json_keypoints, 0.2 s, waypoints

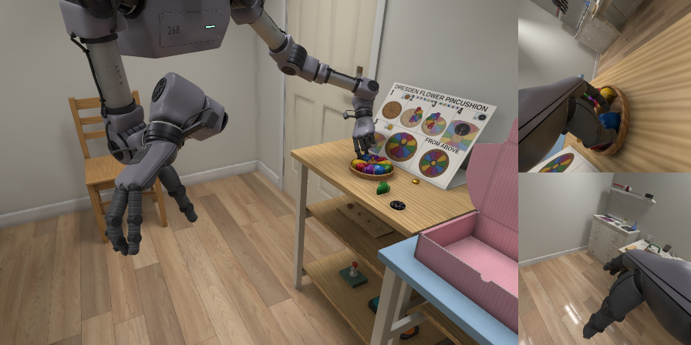R 340 -371 254, 34 -12 -93, -6 -99 10, 96, tips 15 -12 123, 26 105 124, 5 106 125, -16 106 122, -40 102 103. L 371 555 44, 36 -1 -93, -9 99 -5, 21, tips 14 -21 124, 23 -70 125, 5 -45 64, -12 -41 57, -27 -39 51. Base. Camera 706 -634 566, -51 73 -45, 83 56 -1
{"right": {"points": [299.0, -356.7, 366.6, 342.9, -313.0, 248.5, 336.3, -428.2, 260.5], "thumb": [15.0, -12.0, 123.1], "index": [25.9, 105.4, 124.4], "middle": [5.0, 106.3, 125.3], "ring": [-16.1, 106.2, 121.7], "little": [-39.7, 102.0, 103.2]}, "left": {"points": [327.2, 556.6, 155.9, 368.9, 575.5, 43.1, 372.6, 534.7, 45.1], "thumb": [14.2, -21.2, 124.4], "index": [22.5, -69.9, 125.5], "middle": [5.0, -44.6, 63.5], "ring": [-11.6, -41.5, 56.7], "little": [-27.5, -39.0, 51.3]}, "base": [0.0, 0.0, 0.000]}

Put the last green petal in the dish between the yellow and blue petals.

{"right": {"points": [299.0, -356.6, 366.6, 342.9, -312.9, 248.5, 336.3, -428.1, 260.5]}, "left": {"points": [330.2, 553.3, 172.0, 371.2, 572.5, 58.9, 375.4, 530.3, 61.2], "thumb": [15.2, -20.2, 124.4], "index": [22.5, -71.9, 125.5], "middle": [5.0, -44.0, 68.8], "ring": [-11.6, -39.5, 62.7], "little": [-26.5, -37.0, 56.3]}, "base": [-0.1, -0.1, 0.000]}
